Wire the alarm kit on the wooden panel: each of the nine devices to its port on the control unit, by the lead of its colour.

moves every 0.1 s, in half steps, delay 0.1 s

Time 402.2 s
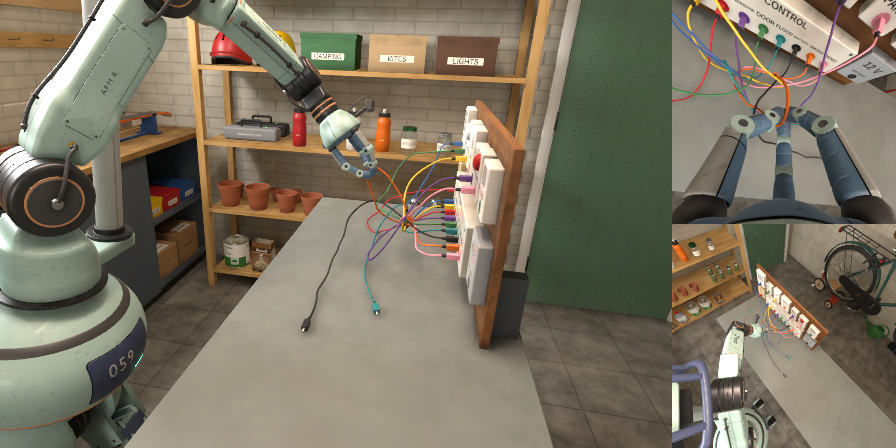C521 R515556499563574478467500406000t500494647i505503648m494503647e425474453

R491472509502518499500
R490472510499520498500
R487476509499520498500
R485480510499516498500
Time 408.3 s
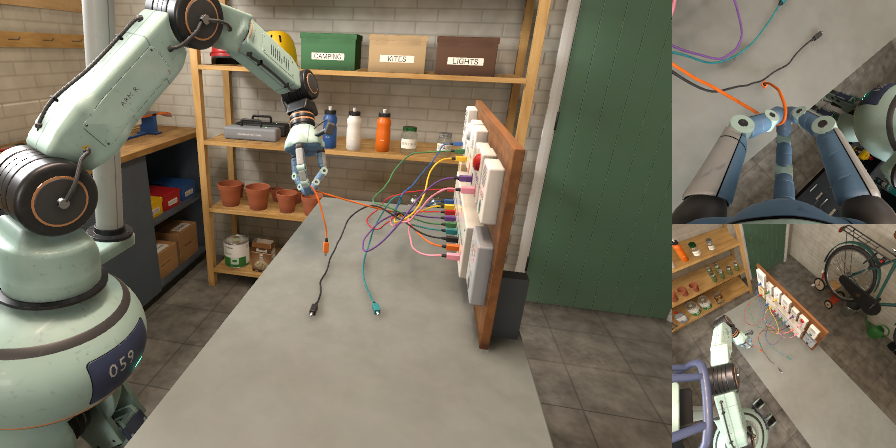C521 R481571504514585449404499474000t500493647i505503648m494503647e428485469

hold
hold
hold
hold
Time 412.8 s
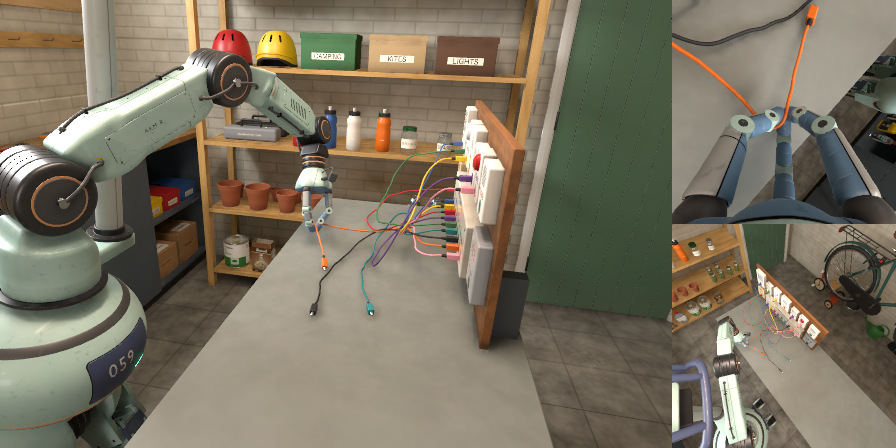C521 R483603524504589455400500491000t500494647i505503648m494503647e437512486

R487516509
R490514510
R493512507
hold
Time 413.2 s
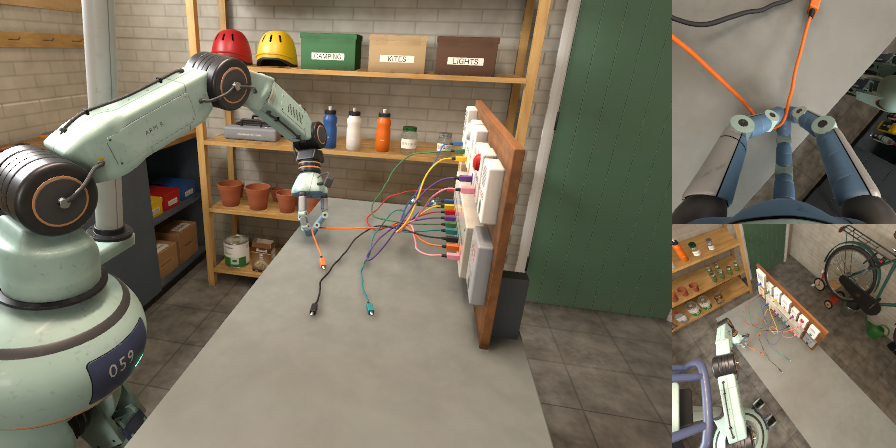C521 R481607526505589455400500491000t500494647i505503648m494503647e436514488

R498502501
hold
hold
hold
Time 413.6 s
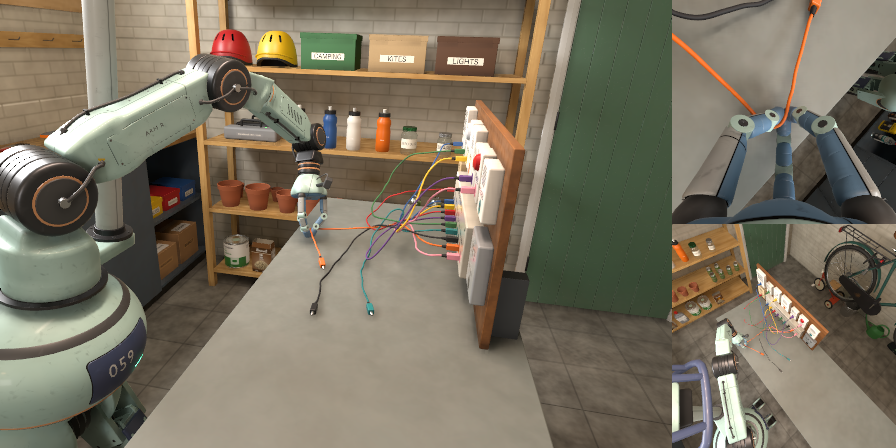C521 R480607526505589455400500491000t500494647i505503648m494503647e436514488

hold
Rt500503497i494496495m507496495
Rt500489499i508505498m493505498
Rt500478499i519511499m482511499
Rt500477500i520511500m481512500
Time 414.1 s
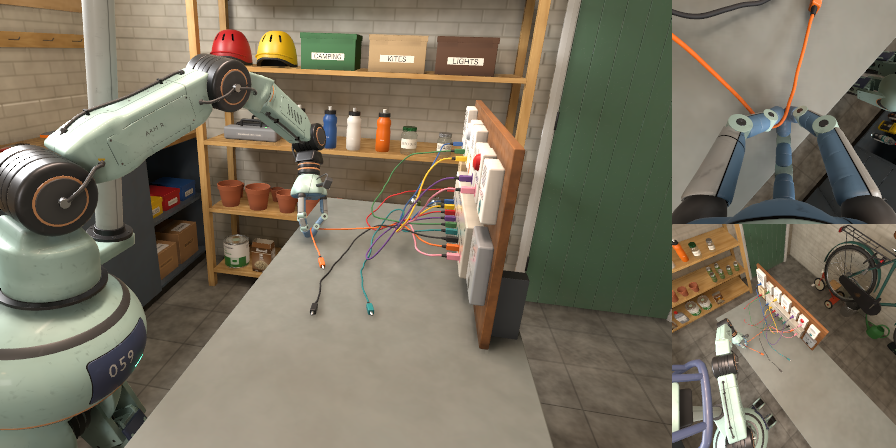C521 R480607526504589455400500491004t500488646i508504646m492504646e436514488

Rt500482500
Rt500494500
Ri503502500
Rt500502500
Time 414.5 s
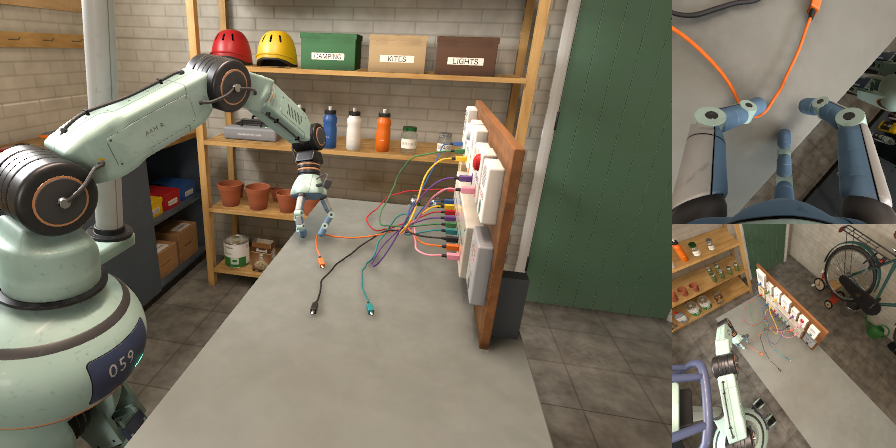C521 R480607526505589455400500491044t500468646i526514647m475515646e436514488

hold
hold
hold
hold
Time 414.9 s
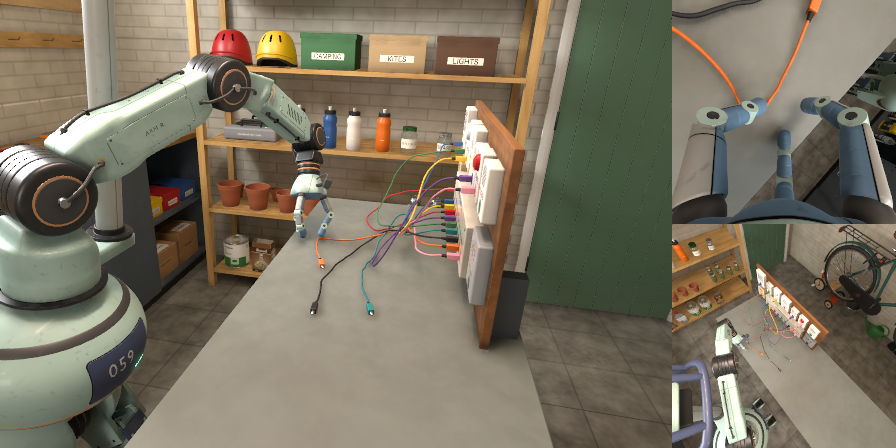C521 R480607526505589455400500491044t500470647i526515647m474515647e436514488

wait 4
R502496499
R504492499
R509486499
R510482498
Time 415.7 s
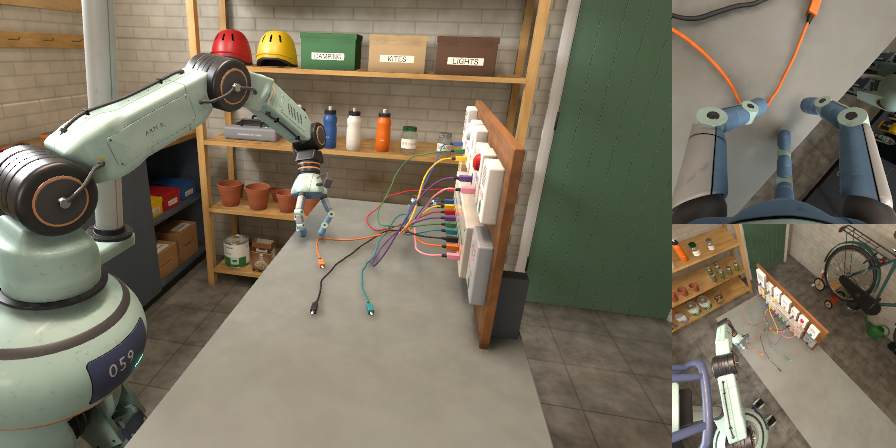C521 R481606526504589455400500491044t500470647i526515647m474515647e437513488

R506486498
hold
hold
hold
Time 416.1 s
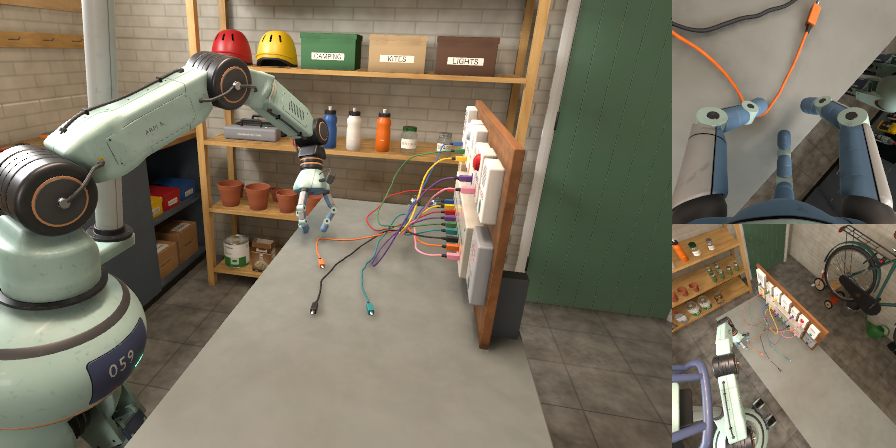C521 R482604526505589455400500491044t500470647i526515647m474515647e437513487

hold
R504496488493494505500t500505500i496498500m504497500
R509490474485486510500
R511486463476476514500t500505500i496498500m504497500
R512486455469468519500t500505500i496498500m504498500
